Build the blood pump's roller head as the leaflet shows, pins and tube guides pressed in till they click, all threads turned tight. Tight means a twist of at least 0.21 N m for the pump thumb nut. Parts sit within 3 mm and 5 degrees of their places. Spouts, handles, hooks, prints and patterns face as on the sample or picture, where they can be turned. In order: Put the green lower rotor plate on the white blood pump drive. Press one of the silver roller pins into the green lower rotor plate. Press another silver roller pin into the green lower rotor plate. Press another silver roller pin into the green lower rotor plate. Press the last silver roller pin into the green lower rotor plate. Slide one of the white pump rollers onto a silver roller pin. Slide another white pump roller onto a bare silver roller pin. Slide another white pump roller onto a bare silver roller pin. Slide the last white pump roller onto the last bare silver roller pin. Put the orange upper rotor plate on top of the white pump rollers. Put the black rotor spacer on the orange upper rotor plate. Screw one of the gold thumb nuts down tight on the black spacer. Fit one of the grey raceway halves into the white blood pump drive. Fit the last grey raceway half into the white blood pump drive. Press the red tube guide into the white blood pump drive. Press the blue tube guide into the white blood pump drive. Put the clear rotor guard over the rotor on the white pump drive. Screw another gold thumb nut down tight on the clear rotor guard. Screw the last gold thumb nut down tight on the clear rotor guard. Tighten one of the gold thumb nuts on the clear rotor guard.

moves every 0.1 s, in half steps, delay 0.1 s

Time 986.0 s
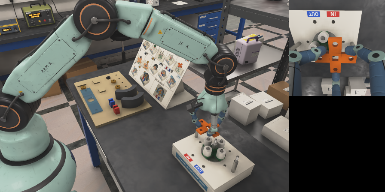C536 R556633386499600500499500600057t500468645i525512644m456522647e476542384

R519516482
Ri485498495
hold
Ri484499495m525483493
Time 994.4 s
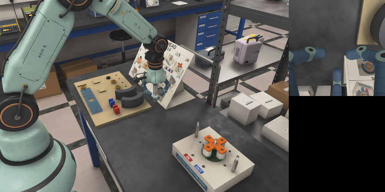C536 R506643452500600500504500600040t500470634i523513633m476514633e449527414

R438510579t500494503i500500499m501500500
R438508579501502501500t500499499
R439508580t500503497i501501501
R438508582
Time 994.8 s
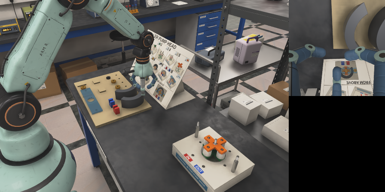C536 R493645469500600500505500600039t500469635i522513632m478513632e445529422

R438508582t500504498m499500500
R437508580500502500500t500503499
R438508582
R441510579
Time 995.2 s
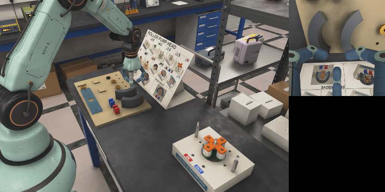C536 R479647487500600499506501600036t500474632i522513633m478513632e439532432

R439510577503502500500
R438510579
R438510579
R441512579
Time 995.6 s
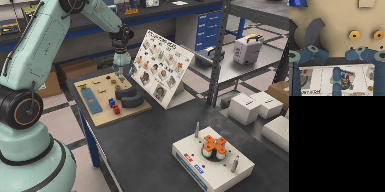C536 R465649505500600500507500600036t500474632i522513633m477513632e434538441

R442514577501502501500
R439518577
R439524577
R442530574
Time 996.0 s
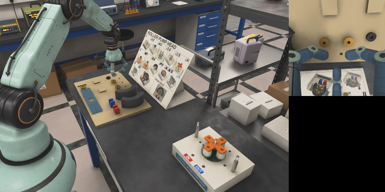C536 R452652522500600500508500600036t500474632i522513633m477513632e429548452

R446534570
R457540555500502500500
R472544536
R485534519
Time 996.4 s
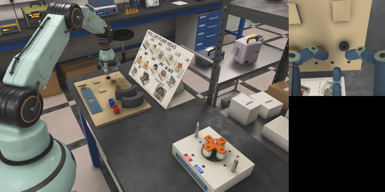C536 R441660535500600499508501600036t500474632i522513633m477513632e424561460

R496516507
hold
hold
R500514500
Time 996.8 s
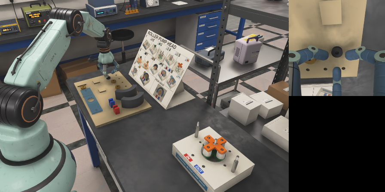C536 R440663537500600500508500600036t500474632i522513633m477513632e424563461

R499528499t500504500i495497500m504498500
R499532499
R499528499t500504500m504498500
R500516500t500503500i495497499m504497500
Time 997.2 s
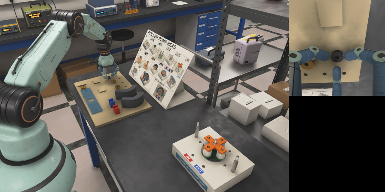C536 R440669537500600500508500600029t500477632i519511633m480512633e424566462

Rt500503500i495497500m504497500
Rt500503500m504497500
Rt500499500i499500500m501500500
Rt500501498i496498497m504498497
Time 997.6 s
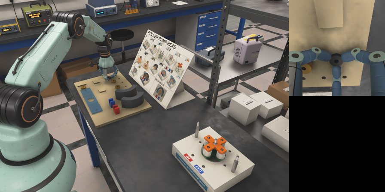C536 R440670537500600500508500600022t500480633i515509633m483509633e424566463

Rt500504497i493496495m507496495
Rt500506496i491495493m509495493
Ri492495494m508496495
R500496500
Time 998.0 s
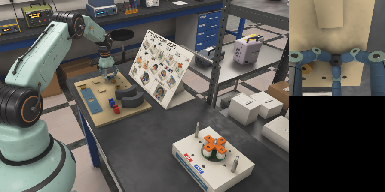C536 R440670537500600500508500600020t500480631i514508632m484508631e424566463

R504478496t500505498
R511458485
R531452461
R550458434
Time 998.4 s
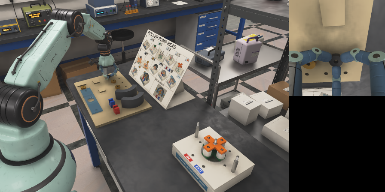C536 R442664535500600500508500600020t500480632i514508632m484508631e426559459

R562466421
R565474418500500500500
R566480414
R566484414
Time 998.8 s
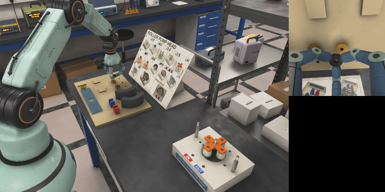C536 R455658517500600501508499600020t500480632i514508632m484508631e432545448

R569484414
R566484417
R566484414
R566484414
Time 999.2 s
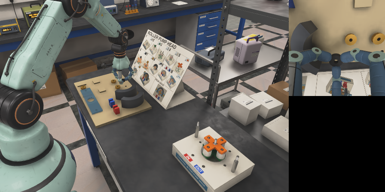C536 R470654498500600501508499600020t500480632i514508632m484508631e439536437

R566484417
R568484415
R566484414
R566486414
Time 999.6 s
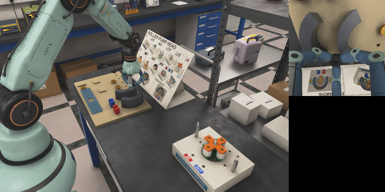C536 R485651479500600501508499600020t500480632i514508632m484508631e444531426

R566486417
R566484417
R565484415
R566486414
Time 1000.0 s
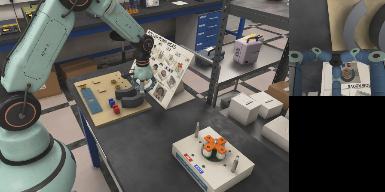C536 R499647461500600501508499600020t500480632i514508632m484508631e449528417

R568486415
R568484415
R568484415
R565486415
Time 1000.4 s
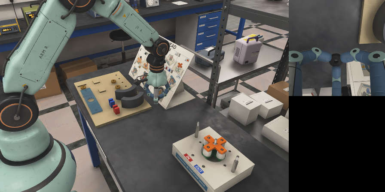C536 R514644442500600501508499600020t500480632i514508632m484508631e455528408

R568486415
R566484414t500505497i493495495m507498497
R567484413
R566486414
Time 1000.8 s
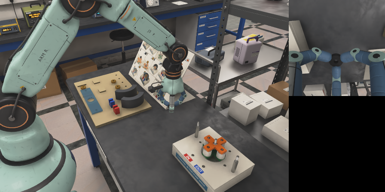C536 R529640423500600501508499600020t500480632i514508632m484508631e461530400

R568486415
R568486415
R569486414
R567490413
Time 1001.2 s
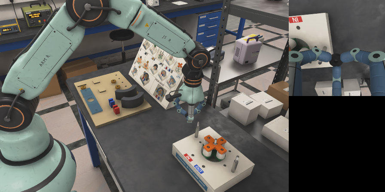C536 R543637404500600501508499600020t500480631i515508632m484509632e469535392

R566496414
R561502423
R547514440
R531524461
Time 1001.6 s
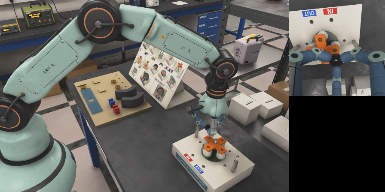C536 R557637386500600501508499600020t500480631i515508632m484509632e477543384

R515518481
hold
hold
hold
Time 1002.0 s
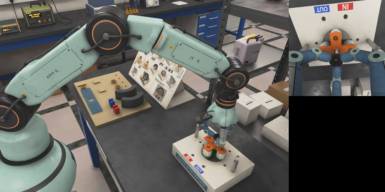C536 R560640382500600500508500600020t500480631i515508632m484509632e479546383

Rm507496496
R500502500
R499504501499500501500
R499508501497500503500
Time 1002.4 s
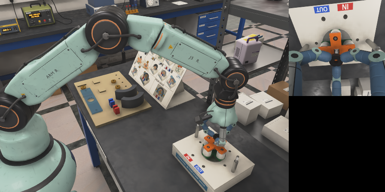C536 R560640383500600500508500600020t500480631i515508632m484508632e479546383

R499512501
R499512501
R500512500
R500512500
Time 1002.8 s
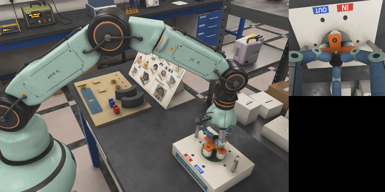C536 R560643383499600499508501600020t500480631i515508632m484508632e480547384

R500512500
R500510500
R500510500
R500512500
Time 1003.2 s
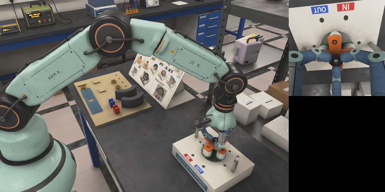C536 R560645383499600499508501600020t500480631i515508632m484508632e481548384

R500510500
R500508500
hold
R501502501
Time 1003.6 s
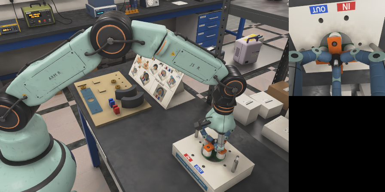C536 R560647383499600499508501600020t500480631i515508632m484508632e481549384

hold
hold
Rm506497497
Rt500502499i497498498m503499499
Rt500499500i501500500m499500500
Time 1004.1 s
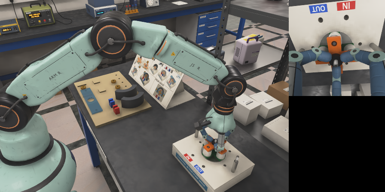C536 R560647383499600499508501600020t500480631i515508632m484508632e481549384

Rt500497500i502501500m498501500
Rt500496500i503502500m497502500
hold
Rt500499500
